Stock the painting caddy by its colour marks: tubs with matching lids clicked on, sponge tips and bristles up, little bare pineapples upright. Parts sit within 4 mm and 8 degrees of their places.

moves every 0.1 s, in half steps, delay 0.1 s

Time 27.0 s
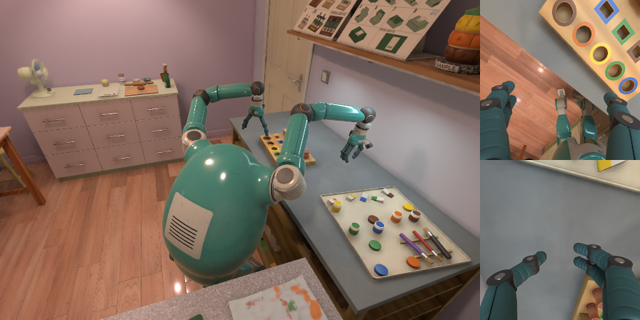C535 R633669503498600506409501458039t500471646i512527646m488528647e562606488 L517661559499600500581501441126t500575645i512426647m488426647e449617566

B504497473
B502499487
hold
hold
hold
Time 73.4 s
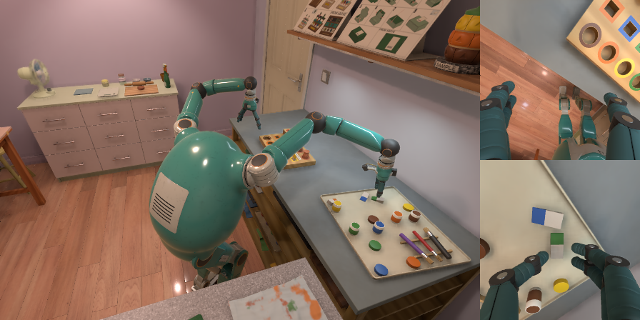C535 R652682457518598502545490588033t500475646i512525646m488524646e576615490 L510661580499600500575501434126t500575645i512426647m488426647e438617594

R503510500494516508500
R501506498
hold
hold
hold
R499510502502500501500
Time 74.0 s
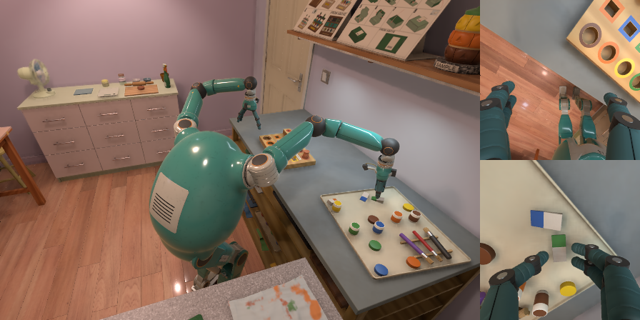C535 R652684457513599496553496585033t500475646i512525646m488524646e576620491 L510661580499600500575501434126t500575645i512426647m488426647e438617594

R496522502502502501500
R497526500
R499522502
R502520501
R500518500
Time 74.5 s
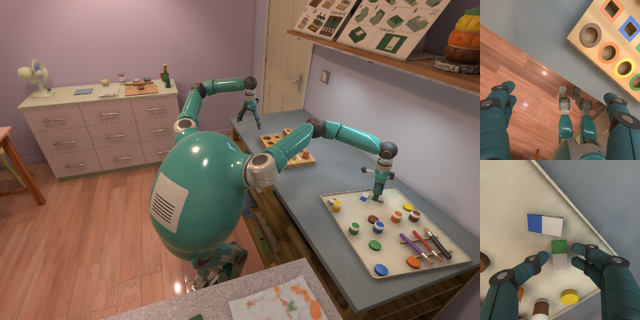C535 R652689457513599496554496584033t500475646i512525646m488524646e577622491 L510661580499600500575501434126t500575645i512426647m488426647e438617594

R500512500
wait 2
Rt500499500
hold
R500500500
R500498500
hold
Rt500503500i500496500m500496500
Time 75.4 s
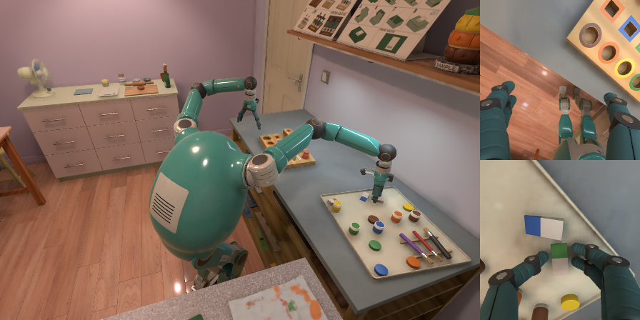C535 R652691457513599496554496584033t500474645i512525646m488524646e577623492 L510661580499600500575501434126t500575645i512426647m488426647e438617594

Rt500504500i500495500
Rt500505500m500495500
Rt500504500i500495500m500495500
Rt500504500i500495500m500495500
Rt500502500i500499500m500499500
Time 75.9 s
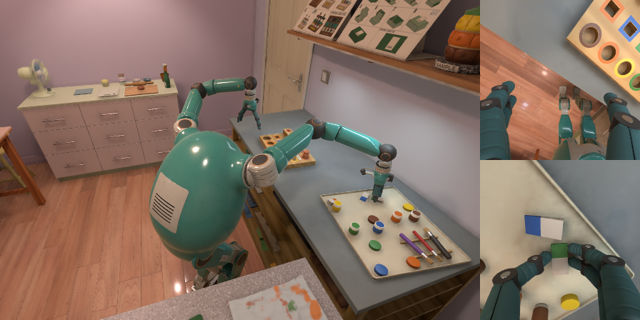C535 R652691457513599496554496584022t500479645i512519647m488519646e577623492 L510661580499600500575501434126t500575645i512426647m488426647e438617594

Rt500502500i500499500m500499500
Ri500499500m500499500
hold
Rt500502500
Rm500498500
Ri500499500
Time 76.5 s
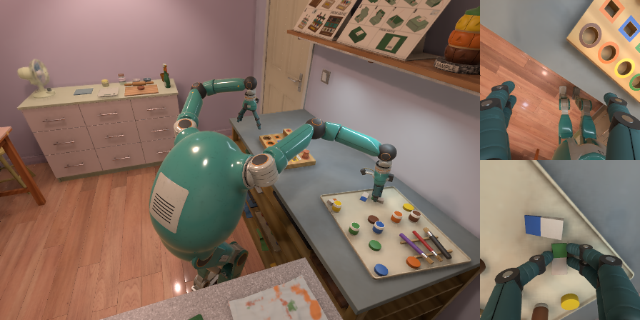C535 R652691457513599496554496584018t500482645i512517647m488517647e577623491 L510661580499600500575501434126t500575645i512426647m488426647e438617594

R500492500t500502499
R500480500i500498499m500498499
R500462500
R500448500e494464492
R500432500i500499500e493458489
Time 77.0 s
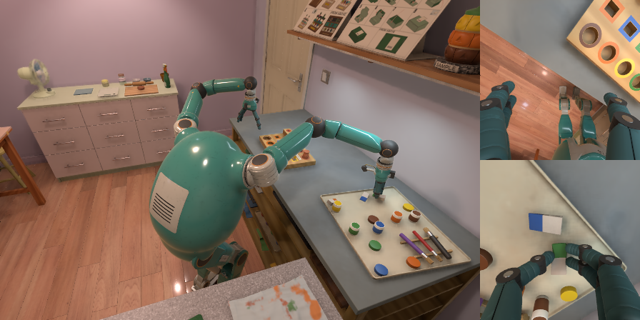C535 R652685457513599496554496584015t500483645i512516646m488516646e577621491 L510661580499600500575501434126t500575645i512426647m488426647e438617594

R500422500
R500434500
R500454500
R500476500
R500492500
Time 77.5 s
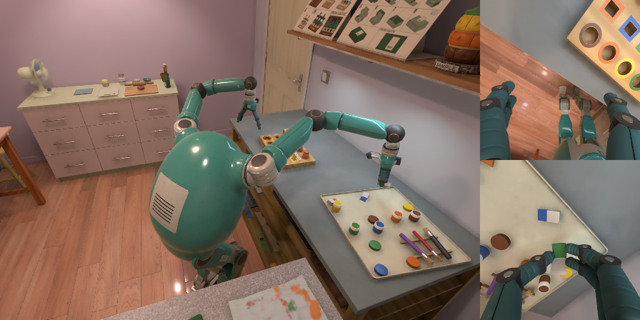C535 R652669457513599497554496584015t500483645i512515646m488515646e575612489 L510661580499600500575501434126t500575645i512426647m488426647e438617594

hold
hold
B499500501
B494502505
B486506513
B476510523
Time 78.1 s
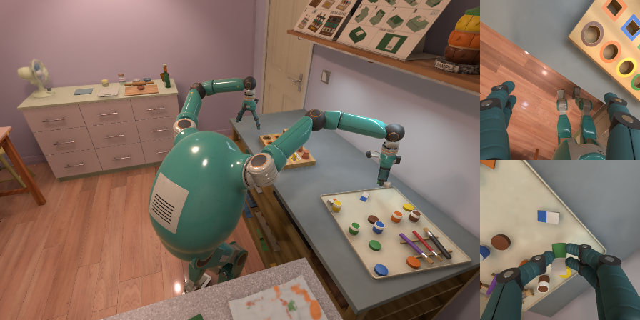C535 R651669458513599497553496585015t500483645i512515646m488515646e574611489 L507661580499600500576501435126t500575645i512426647m488426647e437617593

B465514533
B456517541
B450519547
B445521552
B441522556
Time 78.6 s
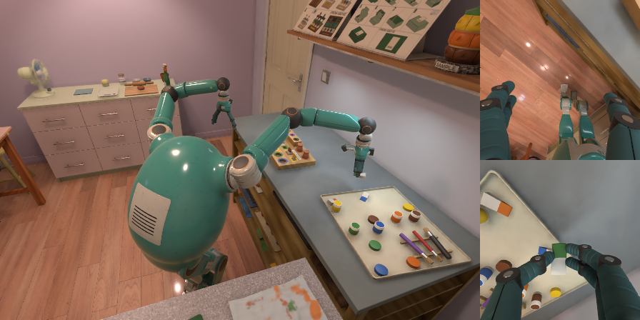C535 R628669475513599498540496591015t500483645i512515646m488515646e551612493 L468661574499600500584501446126t500575645i512426647m488426647e401617579

B439522558
B438522558
B440522557
B444521553
B449519548
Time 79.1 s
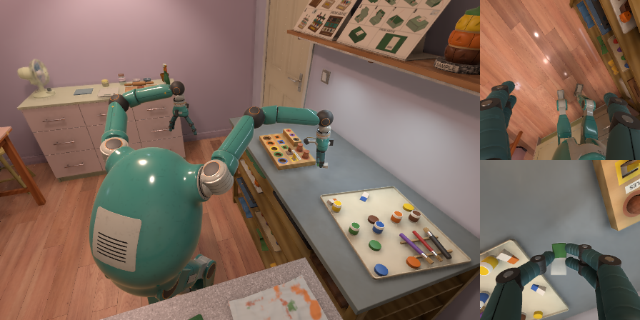C535 R590668492513599501519496598015t500483645i512515646m488515646e511612494 L412661555499600500594500466126t500575645i512426647m488426647e346617544

B455516542
B464514534
B473511526
B483507517
hold
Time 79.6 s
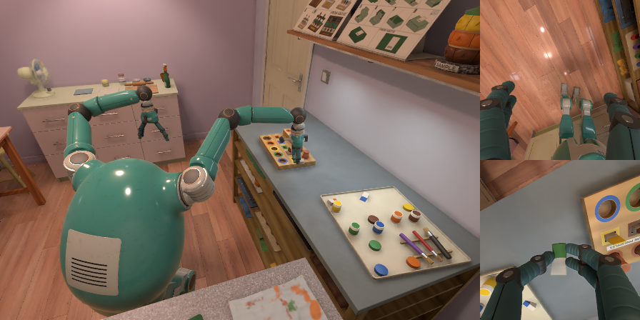C535 R565668499513599503506496600015t500483645i512515646m488515646e484612489 L381661536500600500598500479126t500575645i512426647m488426647e314617515

hold
hold
hold
hold
hold
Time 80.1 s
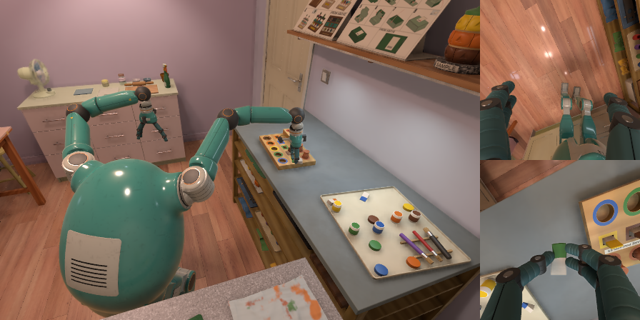C535 R565669499513599503505496600015t500483645i512515646m488515646e483611489 L380661536499600499598501480126t500575645i512426647m488426647e312617512

hold
hold
hold
R499496502497496497500
R499492504492488494500
R498490512488480490500
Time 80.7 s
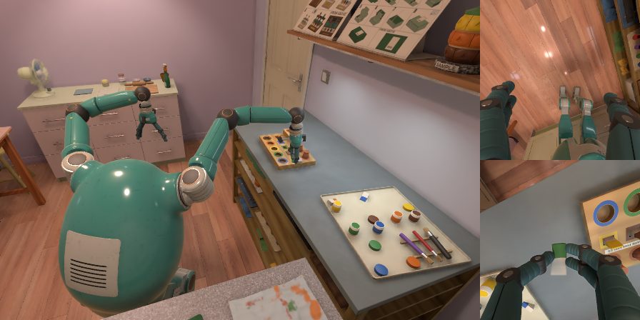C535 R564668499514599503504497600015t500483645i512515646m488515646e482612489 L380661536499600499598501480126t500575645i512426647m488426647e312617512

R497490519485476487500
R496492520483474486500
R496494520482472487500
R498496522482472487500
R499496520480472486500
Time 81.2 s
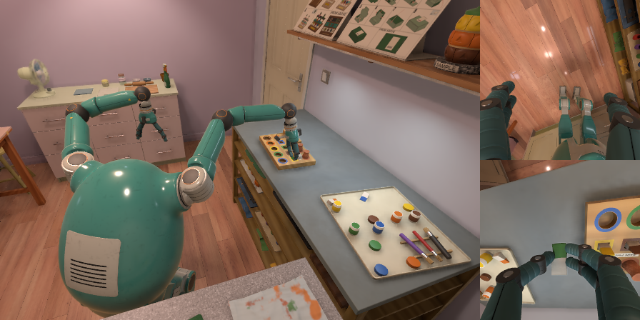C535 R564666504525597493482512598015t500483645i512515646m488515646e476615492 L380661536499600499598501480126t500575645i512426647m488426647e312617512

R496496520479472488500
R496498520478472489500
R497500519478472489500
R497498519478474489500
R497498519478474489500
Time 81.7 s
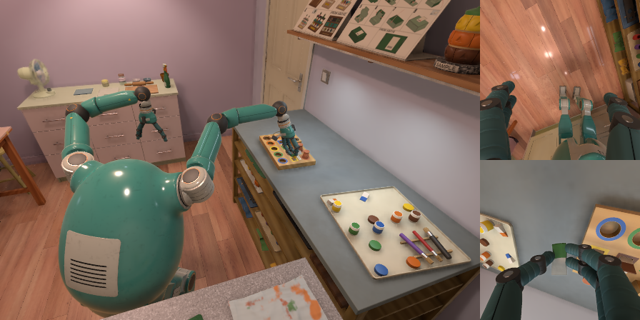C535 R564665509539590482460534585015t500483645i512515646m488515646e470620495 L380661536499600499598501480126t500575645i512426647m488426647e312617512

R497500519478474489500
R497500519476474488500
R497500519475474490500
R497500519476474491500
R497502516476476491500e481518505
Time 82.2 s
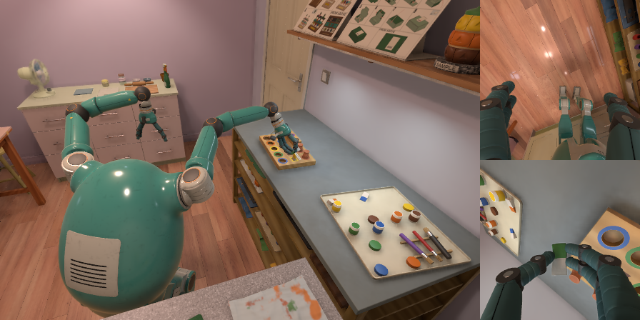C535 R563664514553581474446556563015t500483645i512515646m488515646e465627497 L380661536499600499598501480126t500575645i512426647m488426647e312617512

R497502516474476491500e483520504
R497502519474476491500e482522503
R497502519474476491500e482524503
R496502517474476491500e483524504
R497500516474478491500e485522503
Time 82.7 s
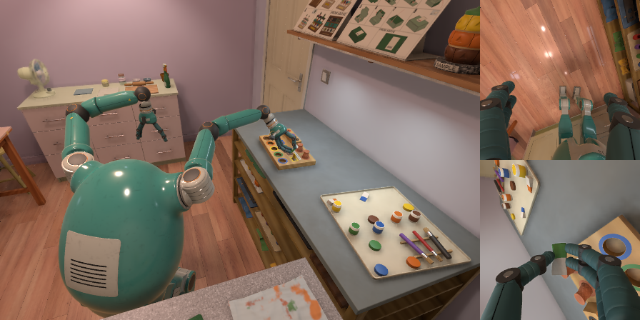C535 R563665519566569470440572533015t500483645i512515646m488515646e460633498 L380661536499600499598501480126t500575645i512426647m488426647e312617512

R497502516472478493500
R499502517471478491500
R497502519471478491500
R497502519472478493500
R497502519472478493500
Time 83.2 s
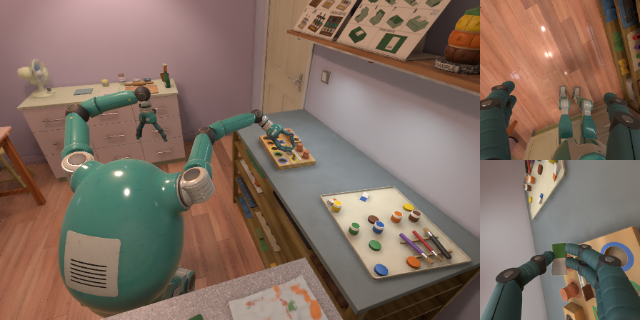C535 R563664523577555468442582499015t500483645i512515646m488515646e456639499 L380661536499600499598501480126t500575645i512426647m488426647e312617512

R499504517470480493500
R499504517470480493500
R499502517470480493500
R497502516471480494500
R497502519471480494500
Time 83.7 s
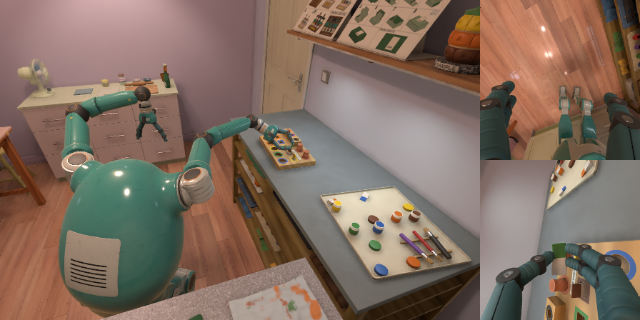C535 R562665528587541471451580465015t500483645i512515646m488515646e453646498 L380661536499600499598501480126t500575645i512426647m488426647e312617512

R497504519470482493500
R499504520470482493500
R499504520470482493500
R496502520468482494500
R496502520468482494500
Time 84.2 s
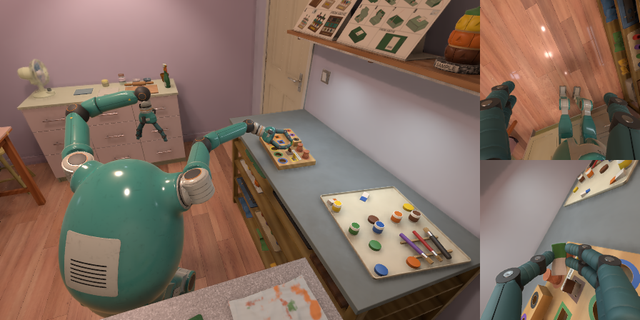C535 R562665534593528477464568436015t500483645i512515646m488515646e451652498 L380661536499600499598501480126t500575645i512426647m488426647e312617512

R498504522468482494500
R499506523470480496500
R499504523470480496500e491506498
R498506522468482494500e493504499
R498506524468482494500e496508499
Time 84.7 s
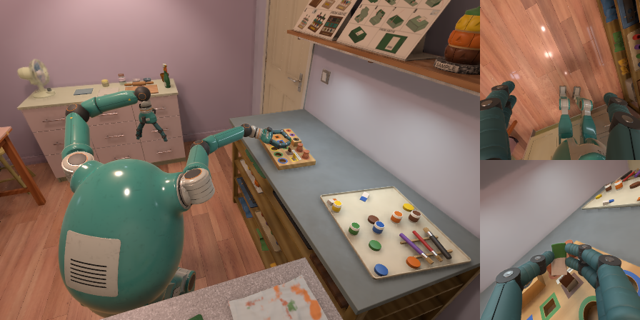C535 R561666540598518487480546413015t500483645i512515646m488515646e449655497 L380661536499600499598501480126t500575645i512426647m488426647e312617512

R498508527470482496500
R497506529470482496500
R497508529470480496500
R497510531470480496500
R497512531470480496500
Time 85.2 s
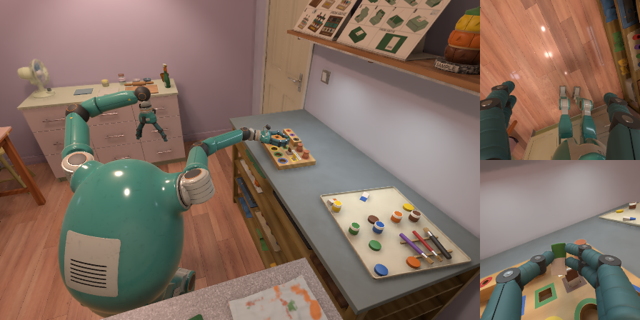C535 R561668548599511500498518402015t500483645i512515646m488515646e448657497 L380661536499600499598501480126t500575645i512426647m488426647e312617512

R499514533470478496500
R497518534471478497500
R497522534471480497500
R498526530473482495500
R500528518478486495500
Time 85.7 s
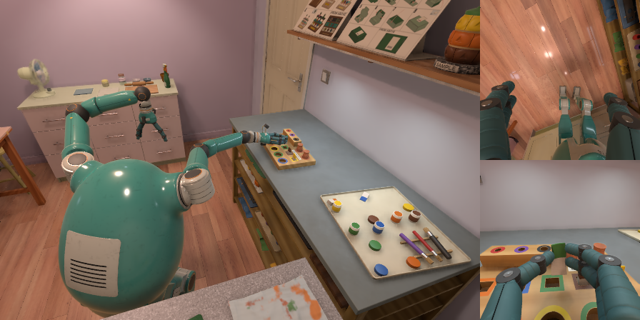C535 R560672558598510517518490402015t500483645i512515646m488515646e449659496 L380661536499600499598501480126t500575645i512426647m488426647e312617512

R499524510484490497500
R499512504
hold
hold
hold
